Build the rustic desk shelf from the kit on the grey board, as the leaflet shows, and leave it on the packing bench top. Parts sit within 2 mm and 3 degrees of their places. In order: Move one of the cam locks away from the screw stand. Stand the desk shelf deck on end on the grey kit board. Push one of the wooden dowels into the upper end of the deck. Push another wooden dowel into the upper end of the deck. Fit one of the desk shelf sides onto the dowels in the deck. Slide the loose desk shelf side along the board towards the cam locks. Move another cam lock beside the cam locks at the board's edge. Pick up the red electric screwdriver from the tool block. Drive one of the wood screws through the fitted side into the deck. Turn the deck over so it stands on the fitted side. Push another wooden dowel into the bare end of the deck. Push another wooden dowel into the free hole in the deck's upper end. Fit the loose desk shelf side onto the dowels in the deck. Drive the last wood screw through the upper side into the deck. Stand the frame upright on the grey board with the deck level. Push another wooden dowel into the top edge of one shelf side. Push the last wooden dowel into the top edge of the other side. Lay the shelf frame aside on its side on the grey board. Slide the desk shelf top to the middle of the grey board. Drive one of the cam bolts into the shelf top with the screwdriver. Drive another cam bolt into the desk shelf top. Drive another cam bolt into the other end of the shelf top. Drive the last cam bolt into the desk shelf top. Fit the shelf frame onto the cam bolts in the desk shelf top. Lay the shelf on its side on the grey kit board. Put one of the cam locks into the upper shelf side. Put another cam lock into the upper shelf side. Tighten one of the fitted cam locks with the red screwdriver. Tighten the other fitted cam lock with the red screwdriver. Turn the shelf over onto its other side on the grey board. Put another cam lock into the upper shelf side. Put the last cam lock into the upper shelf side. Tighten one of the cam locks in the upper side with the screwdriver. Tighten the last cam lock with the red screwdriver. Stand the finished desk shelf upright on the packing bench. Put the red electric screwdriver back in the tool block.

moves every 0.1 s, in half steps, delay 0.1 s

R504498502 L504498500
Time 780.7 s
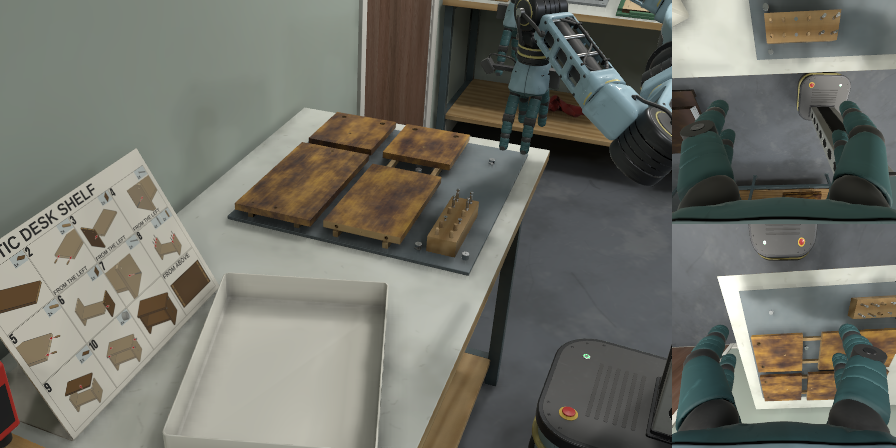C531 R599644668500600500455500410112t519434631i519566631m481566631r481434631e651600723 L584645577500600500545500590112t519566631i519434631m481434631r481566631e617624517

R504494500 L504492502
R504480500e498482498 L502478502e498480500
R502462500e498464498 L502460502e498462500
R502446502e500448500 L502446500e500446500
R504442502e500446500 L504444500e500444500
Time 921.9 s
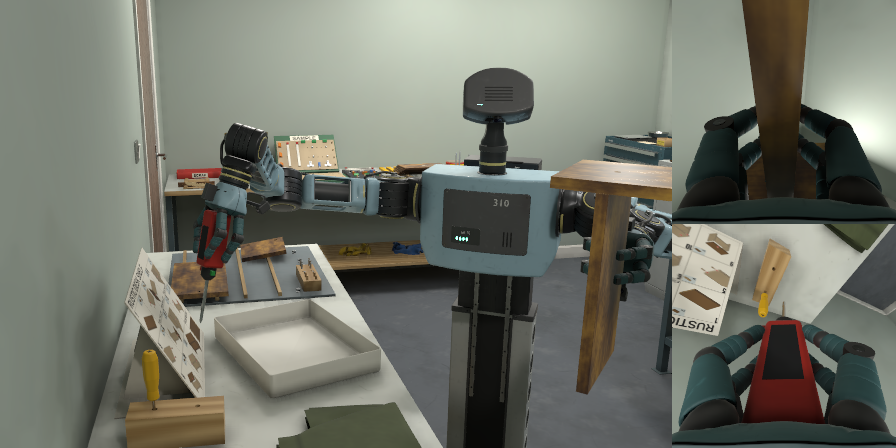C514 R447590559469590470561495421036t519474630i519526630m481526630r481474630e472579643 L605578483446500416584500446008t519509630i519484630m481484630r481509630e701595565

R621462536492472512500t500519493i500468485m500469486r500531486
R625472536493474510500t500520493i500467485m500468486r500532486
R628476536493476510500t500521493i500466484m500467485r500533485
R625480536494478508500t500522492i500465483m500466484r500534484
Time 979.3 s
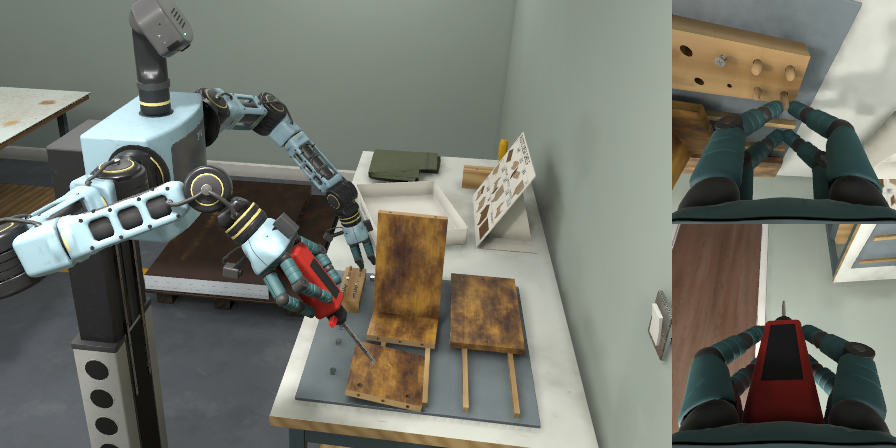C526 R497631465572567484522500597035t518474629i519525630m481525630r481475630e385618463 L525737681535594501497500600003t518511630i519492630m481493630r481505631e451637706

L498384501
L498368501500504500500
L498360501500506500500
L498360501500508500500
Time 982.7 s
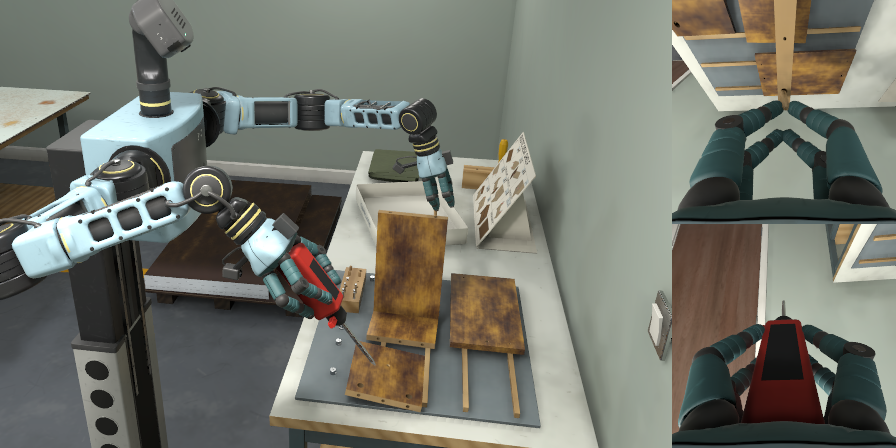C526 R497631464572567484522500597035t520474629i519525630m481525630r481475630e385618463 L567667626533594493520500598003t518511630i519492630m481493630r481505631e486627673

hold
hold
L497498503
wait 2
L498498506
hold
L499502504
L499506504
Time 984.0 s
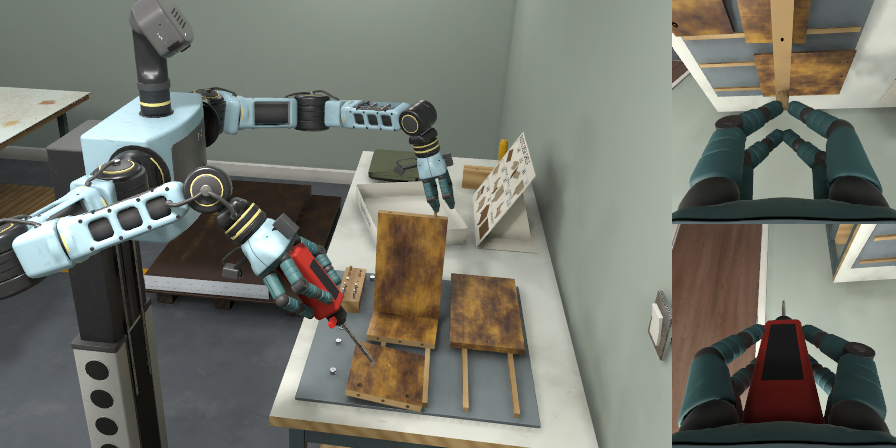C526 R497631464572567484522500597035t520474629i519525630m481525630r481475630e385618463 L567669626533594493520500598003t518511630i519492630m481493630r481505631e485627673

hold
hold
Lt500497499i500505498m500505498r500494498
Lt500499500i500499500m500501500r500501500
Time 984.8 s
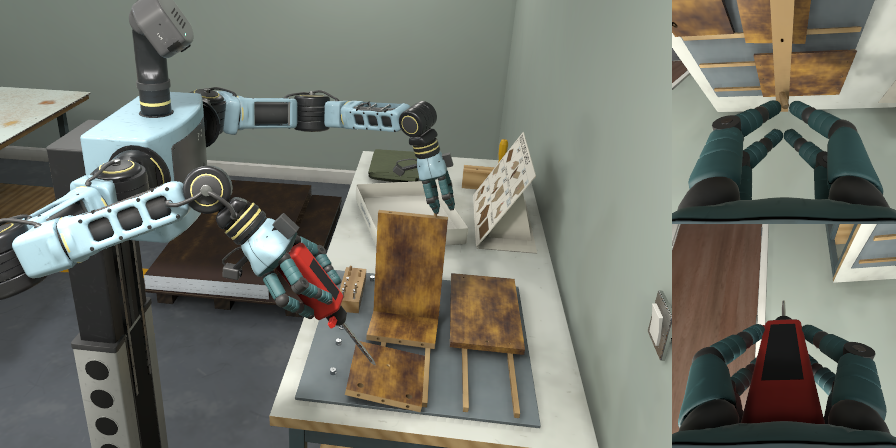C526 R497631464572567484522500597035t520474629i519525630m481525630r481475630e385618463 L567669626533594493520500598012t518515631i519487631m481489631r481510631e485628673

Lt500503500
hold
Lm500498500
hold
L497508503501500504500
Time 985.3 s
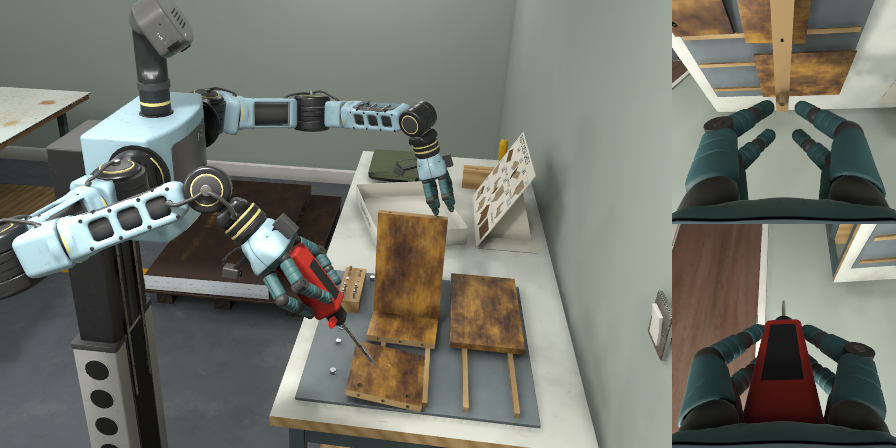C526 R497631464572567484522500597035t520474629i519525630m481525630r481475630e385618463 L567669626533594493520500598020t518519631i519482631m481482631r481518631e485628673

L499526502502500515500
L498550501504500524500
L496574501505500530500
L492588500505500528500
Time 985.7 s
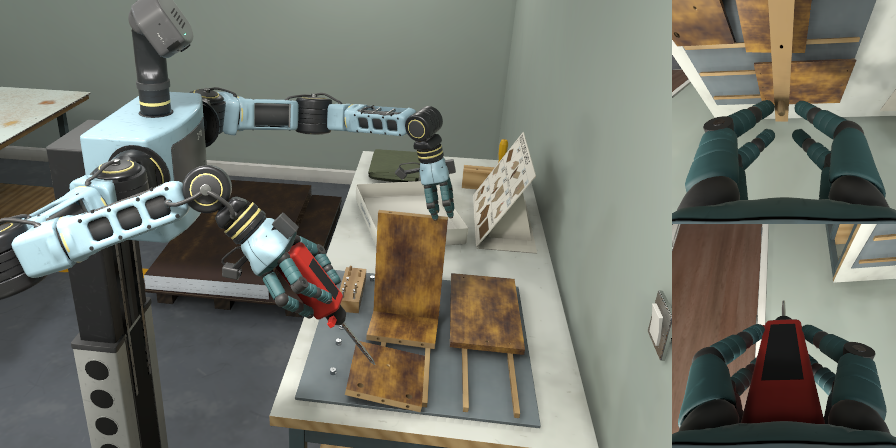C526 R497631464572567483522500597035t520474629i519525630m481525630r481475630e385618463 L567676626523597495520500598020t518519631i519482631m481482631r481518631e488629667

L489590501506500524500
L487576501504500517500
L491554502
L493538502
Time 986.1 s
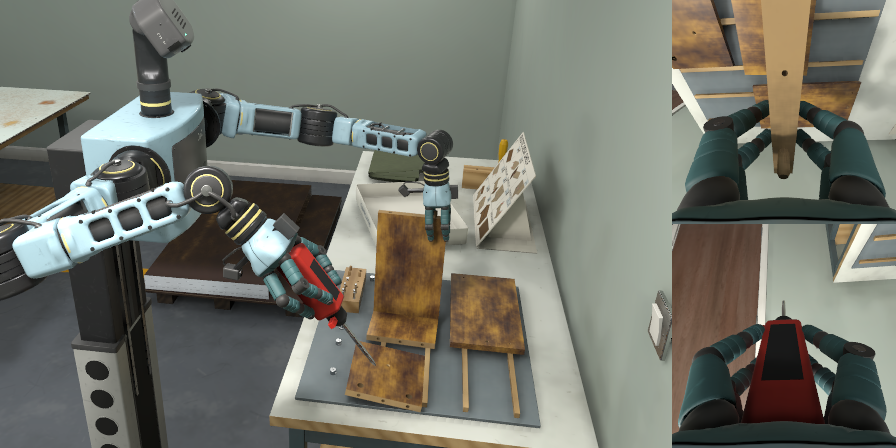C526 R497631464572567484522500597035t520474629i519525630m481525630r481475630e385618463 L565690626510599498520500598020t518519631i519482631m481482631r481518631e489633659

L497530503
L497530503
L497530503
L497532503
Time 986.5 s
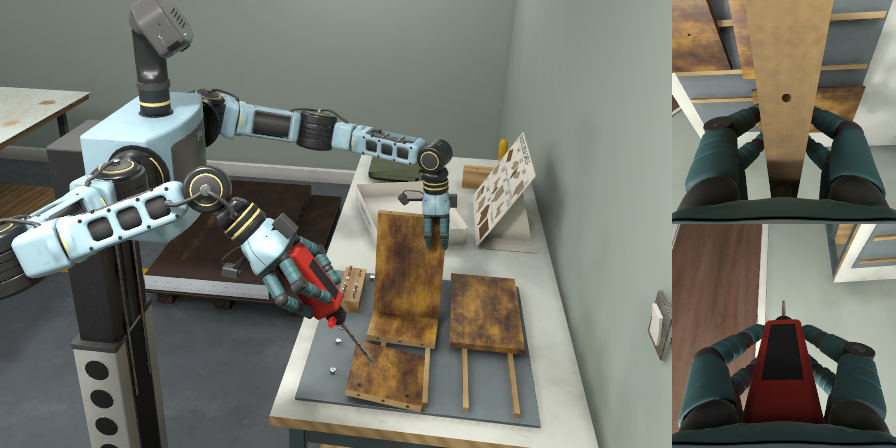C526 R496631464572567484522500597035t520474629i519525630m481525630r481475630e385618463 L565693626511599498520500598020t518519631i519482631m481482631r481518631e489634658

L499540504
L501544504
L501544504
L501542504
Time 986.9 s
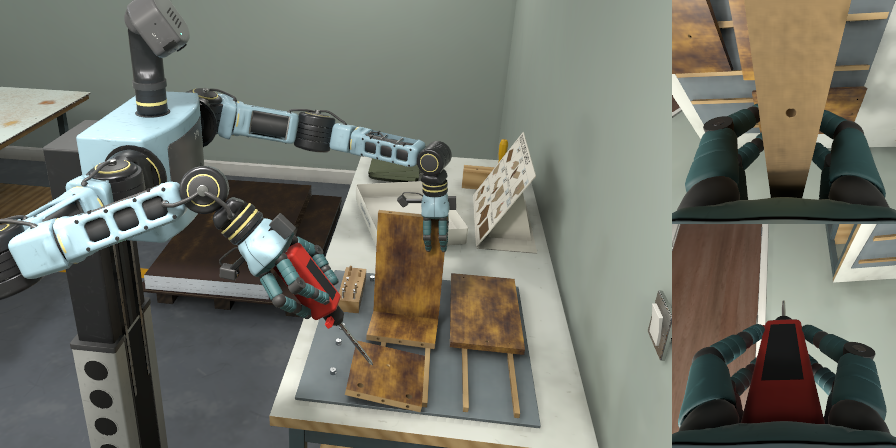C526 R496631464573567484522500597035t520474629i519525630m481525630r481475630e385618463 L565695626510599497520501598020t518519631i519482631m481482631r481518631e489635656

hold
hold
L503538505
hold
hold
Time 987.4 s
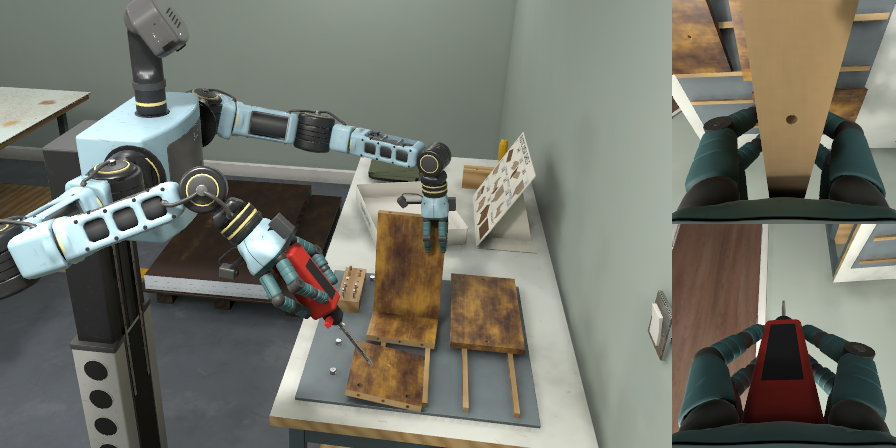C526 R496631464573567484522500597035t520474629i519525630m481525630r481475630e385618463 L565695626510599497520501598020t518519631i519482631m481482631r481518631e489635656

L503540505
hold
L503542505
hold
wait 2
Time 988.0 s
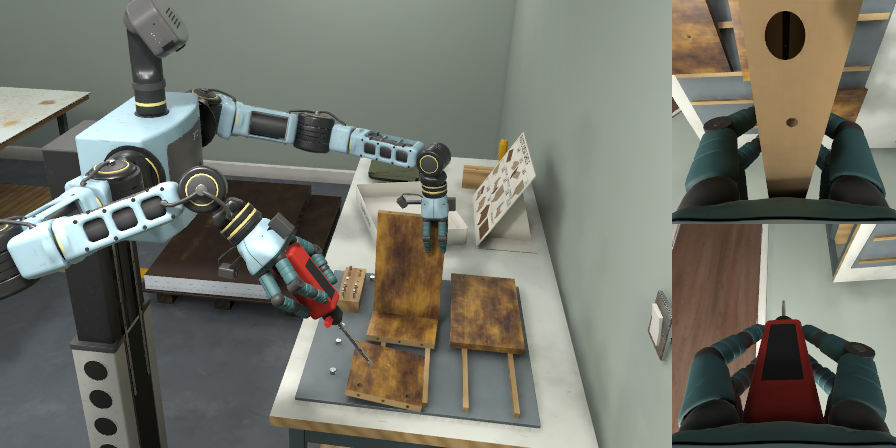C526 R496631464573567484522500597035t520474629i519525630m481525630r481475630e385618463 L565695626510599497520501598020t518519631i519482631m481482631r481518631e489635656

L503512505501500496500t500499500i500503499m500503499r500496499e497498520
L503482505500500494500t500496499i500508498m500508498r500491497
L503440505499500489500t500499500i500502500m500502500r500497499
L499398504498500485500t500497499i500505499m500505499r500494498
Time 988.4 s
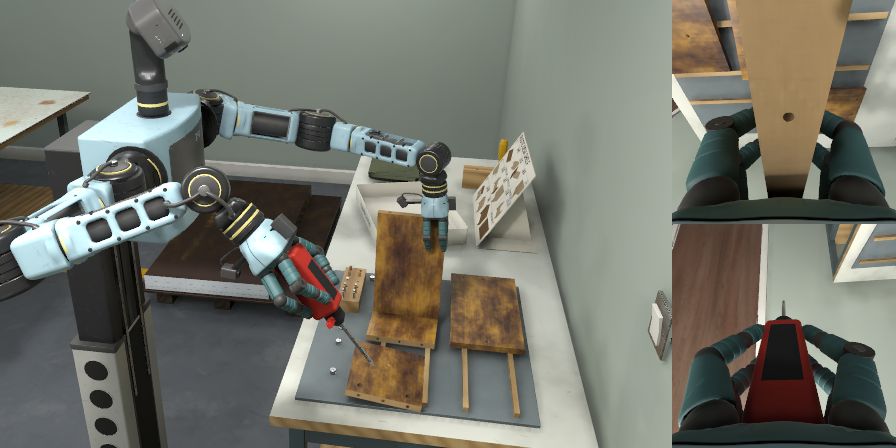C526 R498632464572567484522500597035t520474629i519525630m481525630r481475630e386619463 L566693626511599498520500598015t518516630i519485630m481485630r481515631e489634660

L493364502496500483500t500495498i500509496m500509496r500490496
L483360508496500484500i500509496
L468388535497498487500t500495498i500510496m500507497r500492497
L452426566498496491500t500495499i500509497
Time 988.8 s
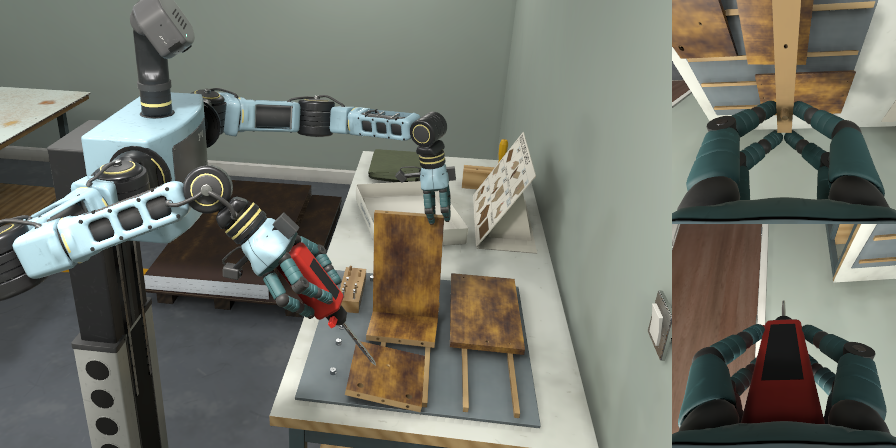C526 R497631464572567484522500597035t520474629i519525630m481525630r481475630e385619463 L564671627521598496520500598006t518513629i519490628m481492627r481507627e487627669

L436470595500494494500t500504503i500494503m500492504r500510504e445496608
L426494609499492496500t500505503e429496616
L429504597e432500596
L450504564498496499500m500496501r500504501
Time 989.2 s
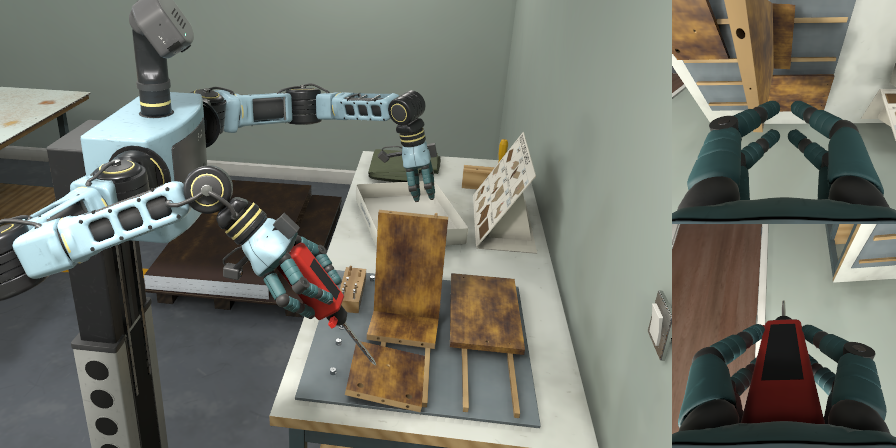C526 R497631465572567484522500598035t520474629i519525630m481525630r481475630e385619463 L554667643525597496516500599013t518515631i519486631m481486631r481515631e477626688

hold
hold
Rt499530488i501454470m501456473r501545471 Li500499500
hold
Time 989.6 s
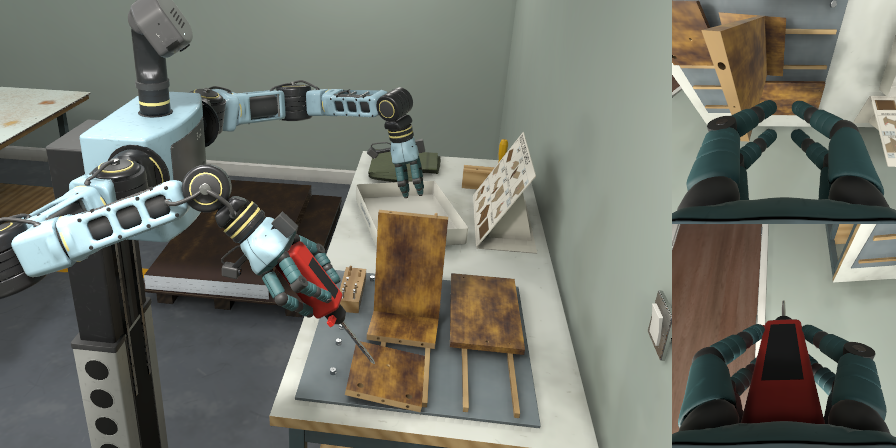C526 R497631464572567484522500597035t520474629i519525630m481525630r481475630e385618463 L551668646525597496515500599015t518516631i519484631m481484631r481516631e474626691

hold
hold
L485498517
L476500529501498498500
